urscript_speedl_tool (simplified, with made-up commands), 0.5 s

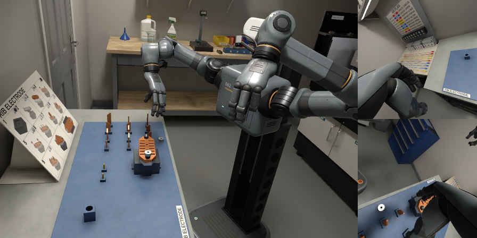R -67 462 1008, -23 97 -4, 57 10 -82, 96, tips 17 -13 122, 29 106 123, 6 107 125, -18 107 121. L 181 274 603, 1 100 0, 52 -1 86, 35, tips 17 -21 124, 26 -72 125, 6 -72 124, -13 -40 67. Base. Camera 650, 4 45 89, 100 -9 0

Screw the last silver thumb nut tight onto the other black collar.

right: speedl(in_tool([0.065, 0.021, -0.030, -0.17, 0.33, -0.18]), a=5)
right: rq_move(0)
right: set_thumb([0.000, 0.000, 0.000])
right: set_index([0.000, 0.000, 0.000])
right: set_middle([0.000, 0.000, 0.000])
right: set_ring([0.000, 0.000, 0.000])
left: speedl(in_tool([0.000, 0.000, 0.000, 0.00, 0.00, 0.00]), a=5)
left: rq_move(163)
left: set_thumb([0.000, 0.000, 0.000])
left: set_index([0.000, 0.000, 0.000])
left: set_middle([0.000, 0.000, 0.000])
left: set_ring([0.000, 0.000, 0.000])
set_base([0.000, 0.000, 0.000])
